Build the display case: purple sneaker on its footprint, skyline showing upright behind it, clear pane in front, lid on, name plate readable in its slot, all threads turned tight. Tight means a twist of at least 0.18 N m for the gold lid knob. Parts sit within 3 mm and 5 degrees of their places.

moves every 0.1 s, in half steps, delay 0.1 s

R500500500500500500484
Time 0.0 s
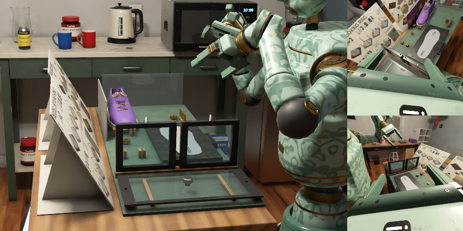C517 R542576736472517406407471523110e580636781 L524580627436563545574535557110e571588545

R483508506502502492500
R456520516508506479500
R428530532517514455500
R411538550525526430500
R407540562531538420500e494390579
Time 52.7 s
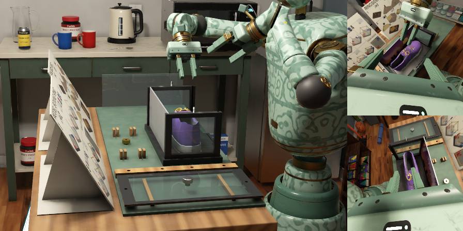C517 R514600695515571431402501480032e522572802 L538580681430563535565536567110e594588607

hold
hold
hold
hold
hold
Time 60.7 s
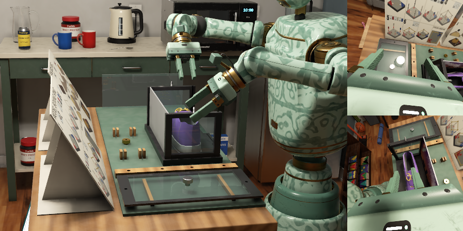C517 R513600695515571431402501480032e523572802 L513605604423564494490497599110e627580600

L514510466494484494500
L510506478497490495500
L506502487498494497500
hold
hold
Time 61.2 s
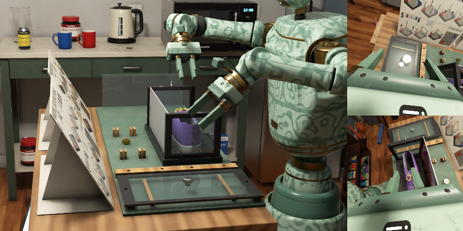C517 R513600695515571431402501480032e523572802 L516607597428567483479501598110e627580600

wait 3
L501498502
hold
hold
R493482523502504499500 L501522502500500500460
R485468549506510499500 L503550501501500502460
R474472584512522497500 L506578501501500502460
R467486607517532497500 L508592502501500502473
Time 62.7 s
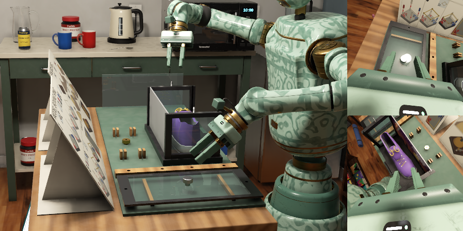C517 R500599734488583445404505528032e533563833 L516636597426566484479500598050e627585600

R457524628509554504500 L496510500
R457524628508556505500
R458522629504556507500e554506568
R458520629501556509500 Le502492499
R458520627497554511500
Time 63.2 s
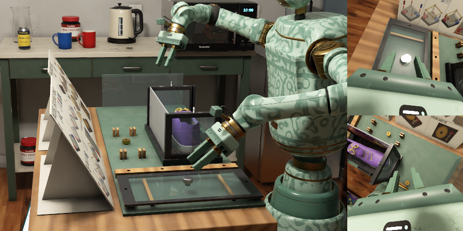C517 R490604764464585461426500567032e544565848 L515639597426566484479500598050e626586600

R458520627494554513500
R459522628492554514500
R458524622490550518500
R459530612490546518500 L502500499
R467534579492532514500
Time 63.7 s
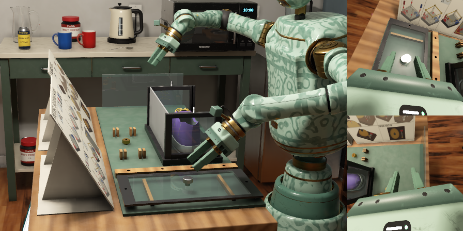C517 R477611800437575480470500595032e561574864 L515639597426566484479500598050e626585600

R474532546495518508500
R485522521498508504500
R494510509499504503500
hold
hold
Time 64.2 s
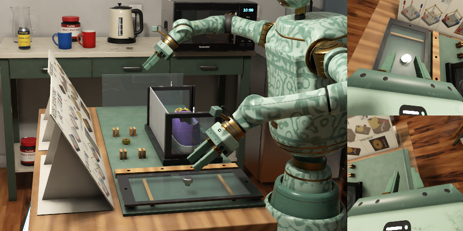C517 R472617809431571486482502598032e563577865 L515639597426566484479500598050e626585600

hold
R492522498
R485544498500502500500
R480552498
R482544497
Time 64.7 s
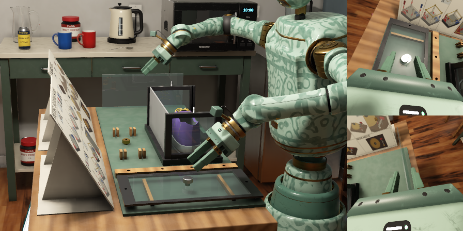C517 R470623809431571487483502599032e562577864 L515639597426566484479500598050e626585600

R491526496
R499508498
hold
R501500502500500500468
hold
hold
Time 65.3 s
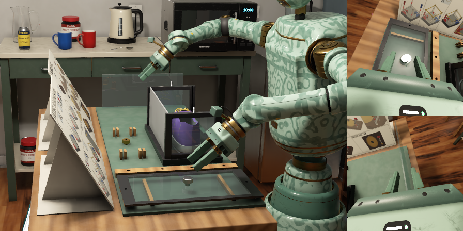C517 R468628808431571487483501599032e559579863 L515639597426566484479500598050e626585600

hold
hold
hold
R500472500
R500444500
R502408499e504472502
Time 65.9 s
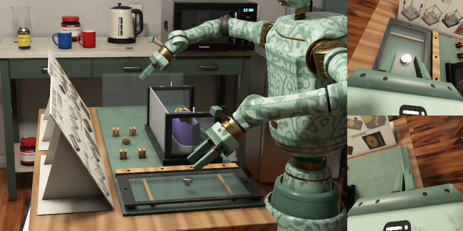C517 R468626808431571487484502599004e559579863 L515639597426566484479500598050e626585600

R502386499
R502372496499498503500
R505372490499496503500
R516386469499488503500
R529402444500478504500
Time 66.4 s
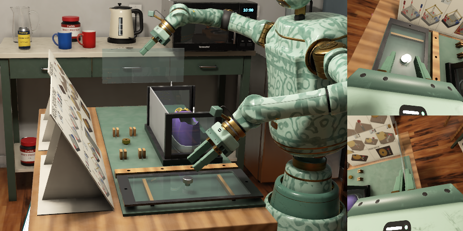C517 R469598807431571486482502598004e559571862 L515639597426566484479500598050e626585600

R544428419500468504500
R554448401500460504500e491476489
R561468390500456504500e487478487
R565478385500454504500
R566484382501452506500
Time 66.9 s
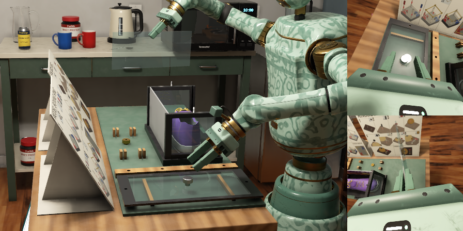C517 R483580783438569464450500586004e555564858 L515639597426566484479500598050e626585600

R567484384501452506500
R567484384500452504500
R567484384502452503500e460478459
R567486384503452505500e458474451
R567484384503454505500e456472445
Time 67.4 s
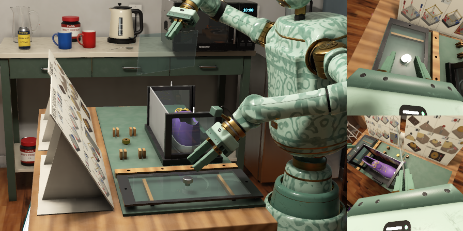C517 R498577755453568443421496561004e548560851 L515639597426566484479500598050e626585600

R568484385503454505500
R569484387503452505500
R566484386503452505500
R566486386503454505500
R567492388503454505500
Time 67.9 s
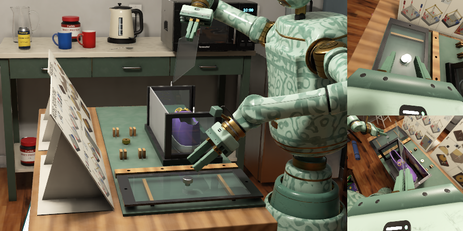C517 R518572722480569430402490517004e534553827 L515639597426566484479500598050e626585600

R567500391505456504500
R557520406505462504500
R543540429502470503500e480512430
R524548459499482503500e487518463
R509542485
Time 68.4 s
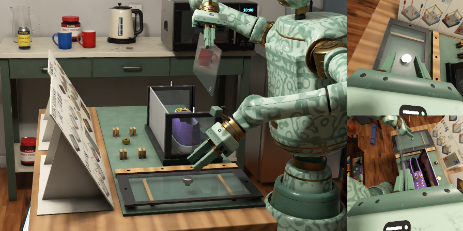C517 R532578698502572430403486483004e527553806 L515639597426566484479500598050e626585600

R502528496500498500500
R502510499
hold
hold
hold
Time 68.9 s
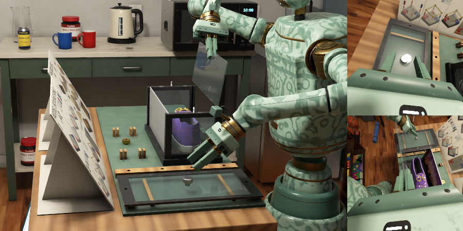C517 R532583697503572430403486481004e527555806 L515639597426566484479500598050e626585600

R501510502
R502518503
R502516503
R501508502
R503504501501498502500
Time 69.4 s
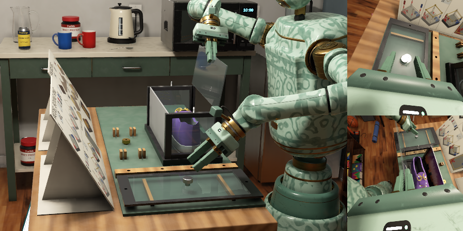C517 R532586697503572430403486481004e526557806 L515639597426566484479500598050e626585600

R504502502
R505500504500498500500
R506498501
R504500495
R502502492
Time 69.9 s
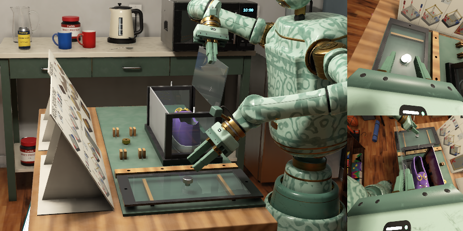C517 R533587697503572431403485480004e526557806 L515639597426566484479500598050e626585600

R500504493497498499500
R501502494
R503500498497502499500
R506500499497504499500
R503500501498504497500
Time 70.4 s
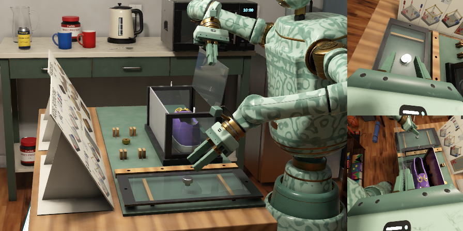C517 R533588695503571429403485481004e526558805 L515639597426566484479500598050e626585600

R499500503500502496500
R489500502500502488500
R481500500501500483500
R478502502503500482500
R479504501502500485500
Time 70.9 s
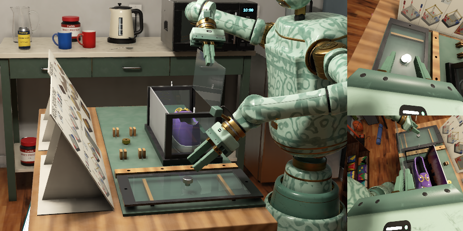C517 R531588696510571430402495481004e525560805 L515639597426566484479500598050e626585600

R487502501501500490500
hold
hold
hold
R501514502
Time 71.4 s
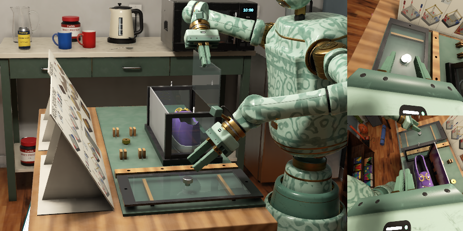C517 R528589696514571431402501481004e524563804 L515639597426566484479500598050e626585600

R501536502
R501560502
R501576502
R500582500
R501586502
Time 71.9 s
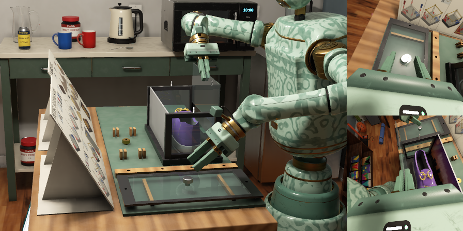C517 R528606696514571431402501481004e523572805 L515639597426566484479500598050e626585600

R501580502
R501572502
R501552502
R501530502
R501514502
